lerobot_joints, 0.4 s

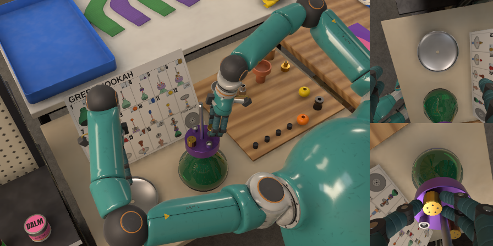R joints 141 37 -84 106 -76 72 131, 411 106 212, 13 20 -97, -85 53 0, 23, tips 0 -21 146, 12 19 147, -12 20 147. L joints 131 103 -81 103 -70 103 10, 453 404 274, 1 0 -100, 93 -36 1, 126, tips 0 75 145, 12 -74 147, -12 -74 147. Torso joints 348. Base. Camera -228 661 1231, 53 -37 -76, -63 -78 -5
{"right_j1.pos": 141.5, "right_j2.pos": 37.2, "right_j3.pos": -83.7, "right_j4.pos": 105.7, "right_j5.pos": -76.2, "right_j6.pos": 71.9, "right_j7.pos": 130.9, "right_grip.pos": 19, "right_thumb_x.pos": 0.0, "right_thumb_y.pos": -20.8, "right_thumb_z.pos": 145.5, "right_index_x.pos": 11.5, "right_index_y.pos": 19.1, "right_index_z.pos": 146.7, "right_middle_x.pos": -11.5, "right_middle_y.pos": 20.3, "right_middle_z.pos": 146.8, "left_j1.pos": 131.4, "left_j2.pos": 103.1, "left_j3.pos": -81.2, "left_j4.pos": 103.1, "left_j5.pos": -70.4, "left_j6.pos": 103.2, "left_j7.pos": 9.8, "left_grip.pos": 100, "left_thumb_x.pos": 0.0, "left_thumb_y.pos": 75.1, "left_thumb_z.pos": 145.4, "left_index_x.pos": 11.5, "left_index_y.pos": -74.0, "left_index_z.pos": 146.6, "left_middle_x.pos": -11.5, "left_middle_y.pos": -74.0, "left_middle_z.pos": 146.6, "t1.pos": 347.9, "forward.pos": 0.0, "left.pos": 0.0, "turn_left.pos": 0.0}

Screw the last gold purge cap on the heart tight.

{"right_j1.pos": 133.4, "right_j2.pos": 36.4, "right_j3.pos": -76.6, "right_j4.pos": 97.2, "right_j5.pos": -69.4, "right_j6.pos": 77.8, "right_j7.pos": 72.1, "right_grip.pos": 22, "right_thumb_x.pos": 0.0, "right_thumb_y.pos": -22.2, "right_thumb_z.pos": 145.6, "right_index_x.pos": 11.5, "right_index_y.pos": 20.9, "right_index_z.pos": 146.8, "right_middle_x.pos": -11.5, "right_middle_y.pos": 22.0, "right_middle_z.pos": 146.9, "left_j1.pos": 131.3, "left_j2.pos": 103.2, "left_j3.pos": -81.3, "left_j4.pos": 103.1, "left_j5.pos": -70.4, "left_j6.pos": 103.2, "left_j7.pos": 9.8, "left_grip.pos": 100, "left_thumb_x.pos": 0.0, "left_thumb_y.pos": 75.1, "left_thumb_z.pos": 145.4, "left_index_x.pos": 11.5, "left_index_y.pos": -74.0, "left_index_z.pos": 146.6, "left_middle_x.pos": -11.5, "left_middle_y.pos": -74.0, "left_middle_z.pos": 146.6, "t1.pos": 348.3, "forward.pos": 0.0, "left.pos": 0.1, "turn_left.pos": 0.0}
